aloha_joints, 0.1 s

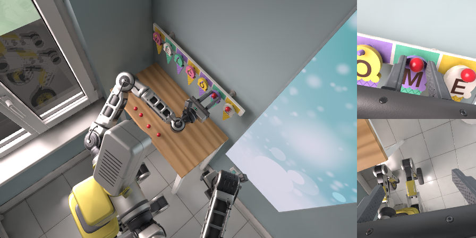R joints -11 141 46 94 145 -105 39, 330 -233 286, 0 0 -100, 0 -100 0, 110. L joints 124 27 -107 109 19 -84 100, 573 94 309, 98 13 14, 13 -99 0, 33. Torso joints 158. Base. Camera 98 -226 1178, 29 32 -90, 84 -54 8
[2.157, 0.472, -1.862, 1.911, 0.333, -1.475, 1.747, 0.30, -0.191, 2.467, 0.808, 1.644, 2.523, -1.828, 0.682, 1.00, 0.158, 0.000, 0.000, 0.000]

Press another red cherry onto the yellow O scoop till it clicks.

[2.178, 0.491, -1.821, 2.021, 0.413, -1.561, 1.738, 0.30, -0.191, 2.466, 0.808, 1.646, 2.522, -1.827, 0.683, 1.00, 0.158, 0.000, 0.000, 0.000]
